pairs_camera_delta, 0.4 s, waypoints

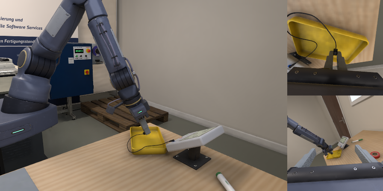R -329 -57 406, 92 0 39, 32 57 -76, 110. L 11 132 783, 38 85 36, -30 -26 92, 10. Camera 374, 3 -96 -26

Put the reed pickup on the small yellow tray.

R: position x=+0 y=+0 z=+0 | L: position x=+12 y=+13 z=+14 grip=-10
